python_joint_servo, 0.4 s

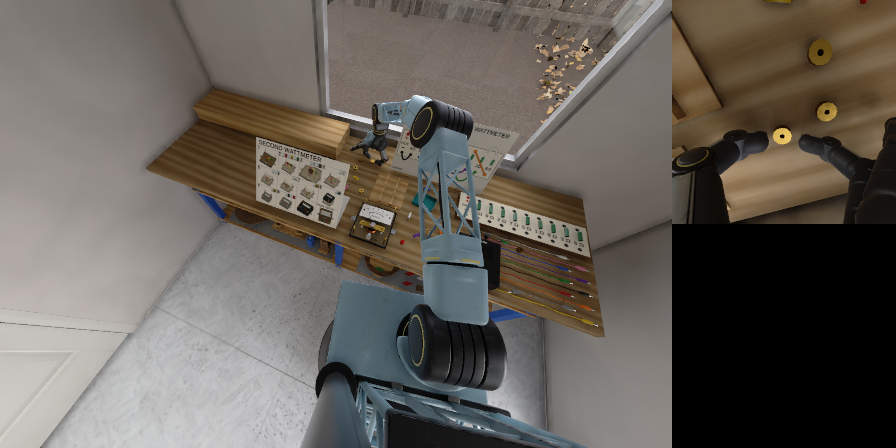R joints -4 73 19 54 -21 55 -35, 927 198 777, 1 2 -100, 55 84 2, 36, tips 0 -31 158, 30 125 156, 0 28 160, -30 125 156. Torso joints 529. Base. Camera 5 216 1663, 48 10 -87, 20 -98 0
arm.servo_j([-0.076, 1.269, 0.329, 0.946, -0.361, 0.964, -0.604])
arm.gripper.move(0.036)
arm.move_thumb(0.000, -0.031, 0.158)
arm.move_index(0.030, 0.125, 0.156)
arm.move_middle(0.000, 0.028, 0.160)
arm.move_ring(-0.030, 0.125, 0.156)
torso.move(0.529)
base.move(0.000, 0.000, 0.000)

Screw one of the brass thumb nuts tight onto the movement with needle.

arm.servo_j([-0.078, 1.282, 0.326, 0.940, -0.362, 0.957, -0.604])
arm.move_index(0.030, 0.125, 0.157)
arm.move_ring(-0.030, 0.126, 0.156)
